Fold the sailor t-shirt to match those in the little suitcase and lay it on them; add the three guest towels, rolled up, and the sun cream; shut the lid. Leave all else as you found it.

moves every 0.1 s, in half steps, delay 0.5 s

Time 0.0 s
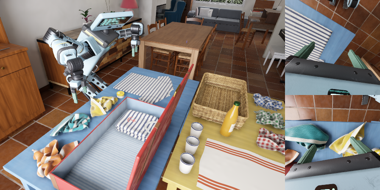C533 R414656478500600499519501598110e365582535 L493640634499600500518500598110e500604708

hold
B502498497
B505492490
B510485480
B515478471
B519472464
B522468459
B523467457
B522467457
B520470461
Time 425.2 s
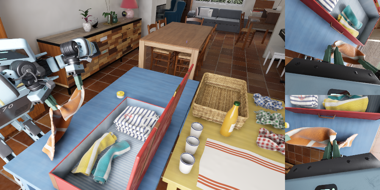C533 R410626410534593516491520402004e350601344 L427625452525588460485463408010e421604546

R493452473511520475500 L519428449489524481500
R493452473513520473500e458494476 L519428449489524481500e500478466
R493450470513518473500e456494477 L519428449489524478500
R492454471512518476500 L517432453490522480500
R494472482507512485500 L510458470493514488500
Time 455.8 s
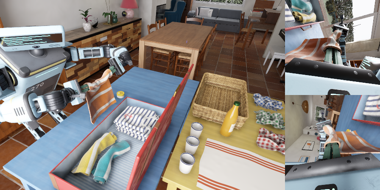C533 R439619449543518588534587465004e341621386 L457620484457517412452413506005e442623598

hold
hold
hold
hold
hold
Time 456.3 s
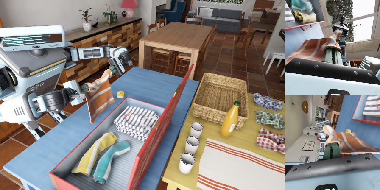C533 R439619449543518588534588466004e341621386 L457620484457518412452412506005e442623598

hold
hold
hold
hold
hold
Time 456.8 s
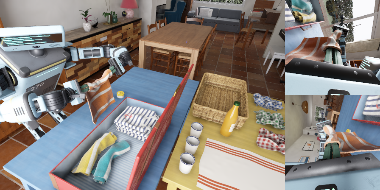C533 R439619449543518588534588466004e341621386 L457620484456518412452412506005e442623598

hold
hold
hold
hold
hold
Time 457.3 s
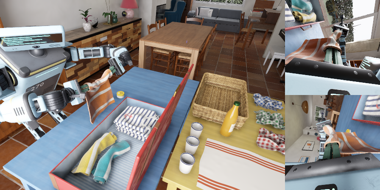C533 R439619449543518588534588466004e341621386 L457620484456518412452412506005e442623598

hold
hold
hold
hold
hold
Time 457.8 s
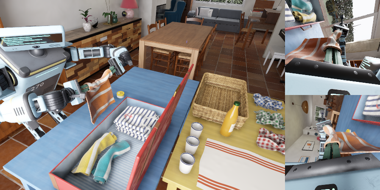C533 R439619449543518588534588466004e341621386 L457620484456518412452412506005e442623598

hold
hold
hold
R532510486 L528510484
R563522474503500500500 L559520469
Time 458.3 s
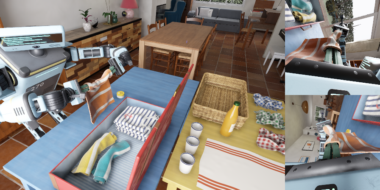C533 R439619449543518588534588466004e341621386 L457620484456518412452412506005e442623598

R569534469501500502500 L567532466
R551540475497500502500 L551538475504498499500
R515546494495500504500 L516546491506498498500e503520483
R483558510494500505500 L481558509508498497500e499524518
R455566520490502507500 L455566523510498497500e492520550
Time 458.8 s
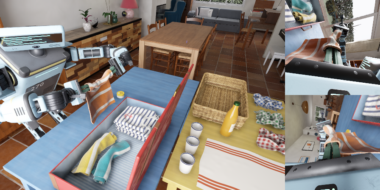C533 R441619448543518588534587465004e343621387 L459620483456518412452413506005e443623596

R437566529490502510500 L439566532515498497500e487514564
R428572533487502512500 L430572536518500497500e484508563
R429574535487500512500 L430576536518500497500e484494556
R430576533485500513500e457484482 L434578536519498496500e485478548
R434580531485502513500e465470486 L436578534522498496500e486468542
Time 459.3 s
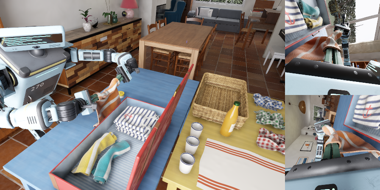C533 R449633444542522588532587463004e348627390 L466634480457522412450413502005e444629591

R437578529483502515500e476456490 L436578532522498496500e488458531
R443576527481502514500e489450498 L444576528522498493500e494452512
R450574524481502514500e501450504 L452574525522498493500e496450505
R455568520482502513500e510456507 L459568522521498495500e500456493
R465556516485502511500e514460509 L466558518518498494500e501462487
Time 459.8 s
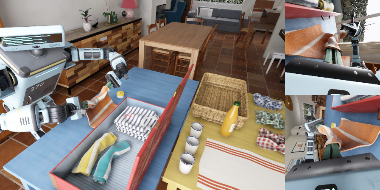C533 R432651453541535584523585453004e337626384 L449652488459536416448415489005e440628604

R474544512488500507500e515466511 L473544514515500494500e503466483
R480532507489500505500 L483532510509500496500
R486520505494500505500 L489522508505500496500
R492510503497500502500 L494512505503500498500
hold
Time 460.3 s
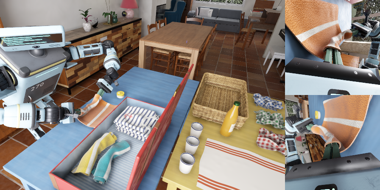C533 R417672460537553576512579440004e334615384 L434672495463553424445421473005e438617607

R500500500
hold
R500500500500500500517
hold
hold
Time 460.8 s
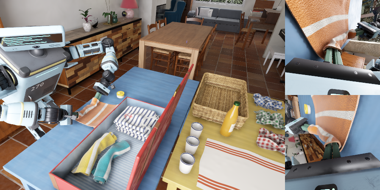C533 R412679462535560572509575434004e337610386 L430680498465560428442426467005e439613605

hold
R502500499
hold
hold
hold
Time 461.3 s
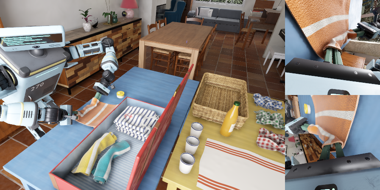C533 R412679462535559572509575434018e336610386 L430680498465560428442426467005e439613605

hold
R496498498500500500492
R494496495
R492494489
R493490483
R491484477
R487480472
R484474467
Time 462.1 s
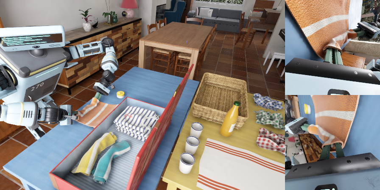C533 R412679462535560572509575434010e336610385 L430680498465560428442426467005e439613605

R481466464500500500503
R482462466
R486464471
R491478484
R496494495
